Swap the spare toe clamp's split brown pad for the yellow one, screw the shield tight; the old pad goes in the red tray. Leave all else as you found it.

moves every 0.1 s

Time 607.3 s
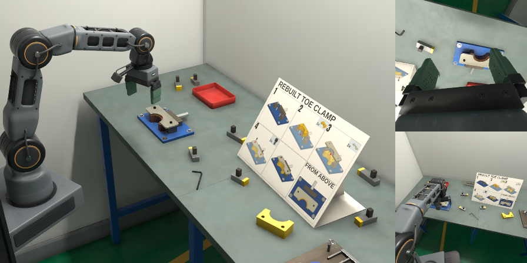C531 R464705630499600499419500559094e394643584

hold
B503500495
B510500483
B519499467
R502501500 B527499451
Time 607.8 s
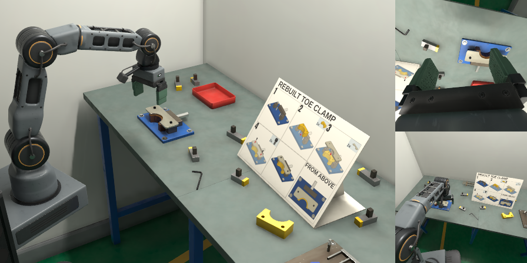C531 R472705627499600500423500564094e397643586

B534498440
B538498433
R501500500 B540497429
B540497431
B537498437
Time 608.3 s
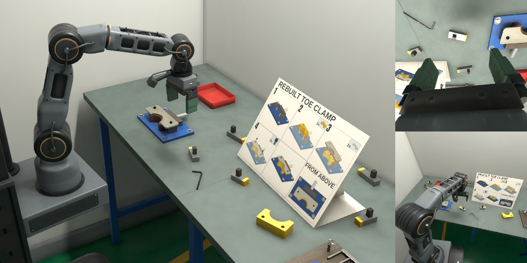C531 R499705614499600500442500581094e416643593

B531498449
B523499460
R499500500 B515499476
B508500492
R499499501 B513500500
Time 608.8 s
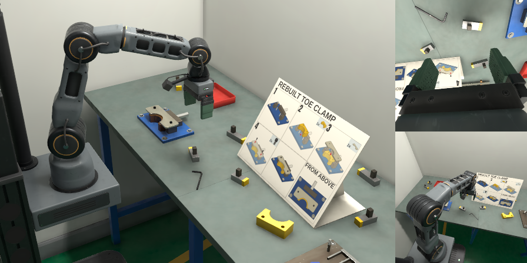C531 R510706608499600500450499587094e427643595

B527500502
B541500502
B545500503
B540500503
B527500503
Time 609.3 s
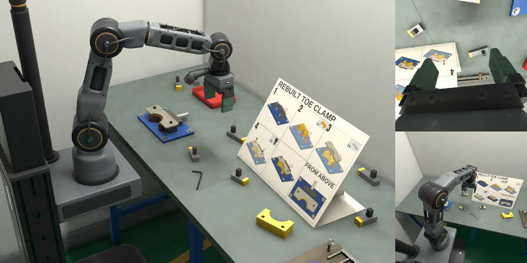C531 R527705619499600500450500586094e443643605

B512500501
R498499499
hold
hold
hold
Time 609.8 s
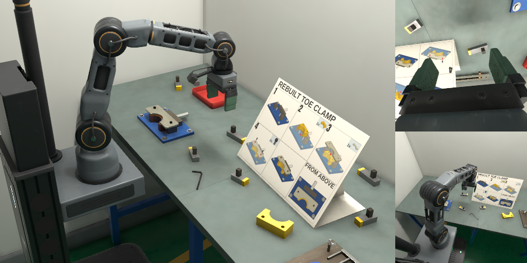C531 R528705620499600500449500586094e446643606

hold
R486509511500485500460 B500500500
R472518522500471500460
R464521528500465500460
R465520527500464500500
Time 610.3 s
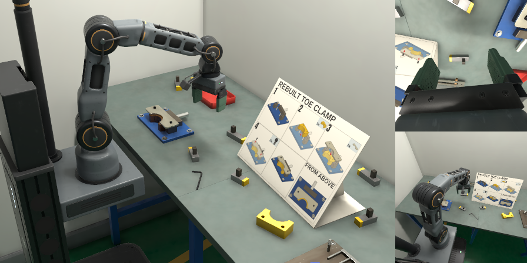C531 R517713629499600499420500559084e439641606

R466521527500464500460
R465521527500465500460
R465521526501465500460
R466521526501465500460
R466521527500465500463
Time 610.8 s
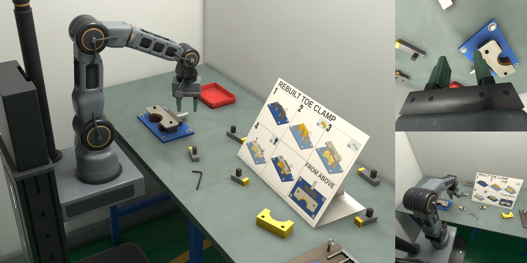C531 R498724642500600500400500498039e430640605

R466521527500465500500
R465520527500465500500
R468519525501467500500
R480512516501479501500
R493504506
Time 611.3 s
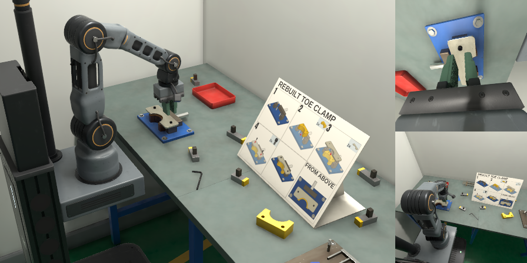C531 R484732654500600500414500449015e428640605

hold
R500500500500500500500
hold
hold
R500513504
R499526507
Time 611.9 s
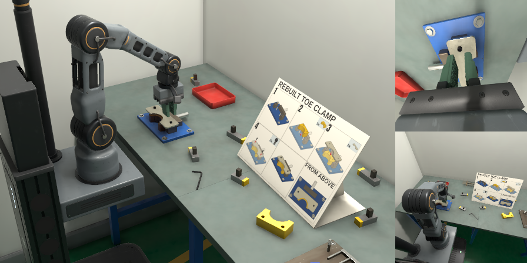C531 R483736655500600500414500449015e429640606

R499526506
R500517503
R501509504
R505503506
R512500491
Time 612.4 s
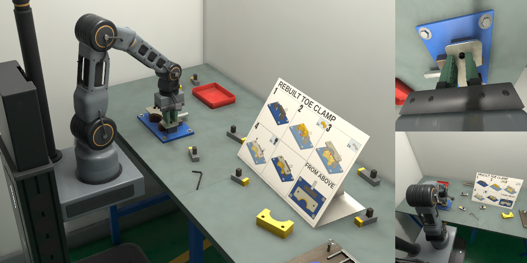C531 R484743657499600499414499449017e435641611

R518499476
R510499475
R496499486
R483500509
R481500525
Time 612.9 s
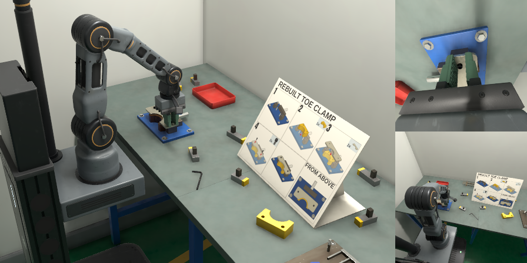C531 R485743651500600500414501449017e432641608

R490500524
R505500512
R517500492
R518500476
R509499477
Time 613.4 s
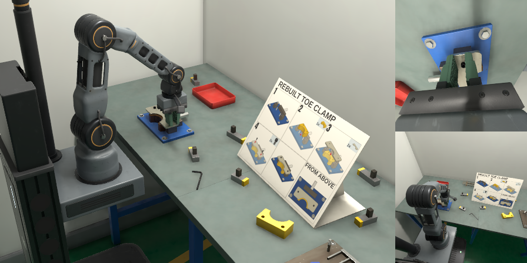C531 R487743651499600500414499449016e435641610

R496499487
R484500507
R482500524
R491500523
R505500512
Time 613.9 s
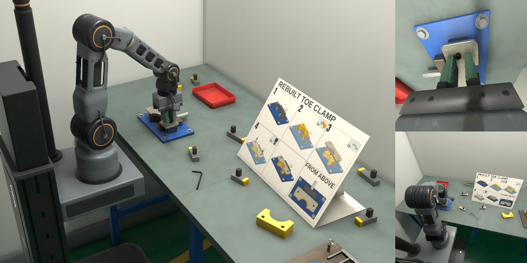C531 R483743657500600500414500449015e433641610

R516500492
R518500477
R510499477
R497500487
R485500508
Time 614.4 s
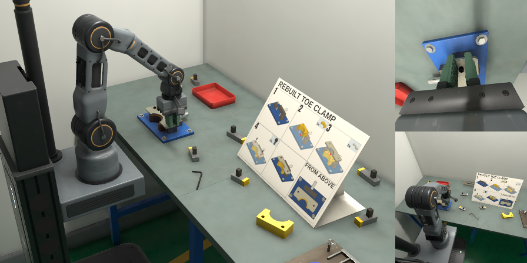C531 R486743650500600500414500449017e433641608

R482500523
R488500521
R497500510
R502500503
R502500501
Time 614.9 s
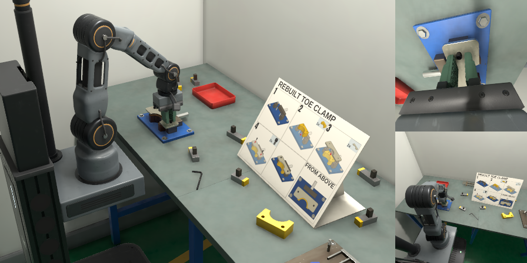C531 R483743656500600500414500449015e434641610

hold
hold
R503500502
R507500501
R513500489
R517500476
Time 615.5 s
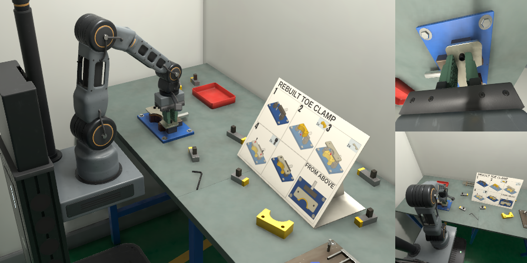C531 R484743655499600500414499449017e435641611

R509500476
R495500487
R484500507
R482500523
R489500522
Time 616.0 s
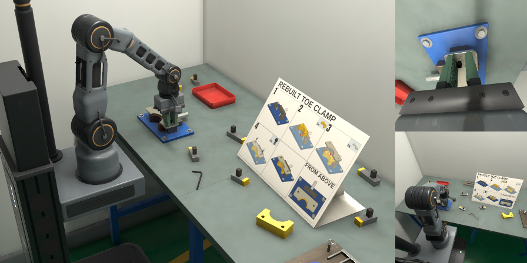C531 R483743654501600500414501449017e432641609

R502500511
R514500492
R517500477
R509500478
R497501489
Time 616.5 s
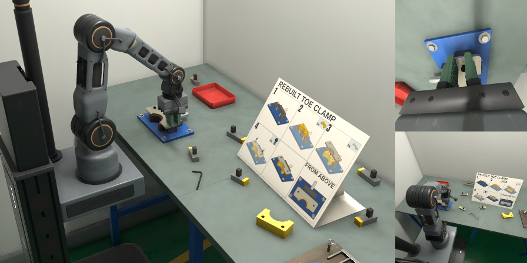C531 R487743650500600500414500449015e434641609

R486500509
R483499523
R491500521
R503500510
R514500491
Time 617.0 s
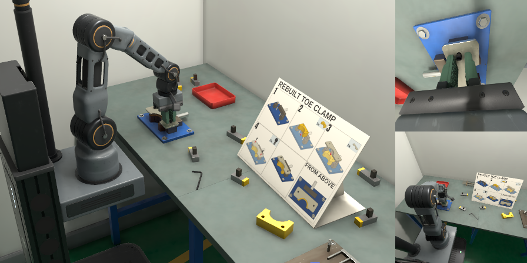C531 R483743656500600500414500449015e434641610

R516500477
R508500479
R496500490
R486500509
R483500523
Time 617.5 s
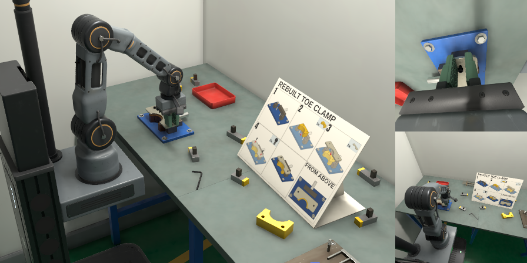C531 R485743651500600500414500449017e433641608

R489500520
R498500509
R502500502
hold
hold
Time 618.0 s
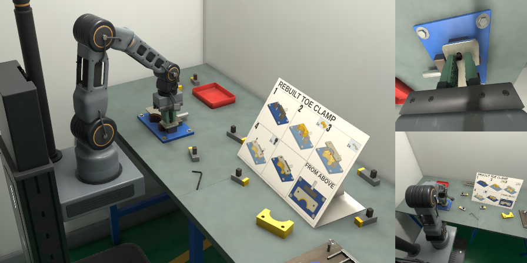C531 R482743656500600500414500449015e434641610

hold
R497493506
R492486513
R485489524
R480496534
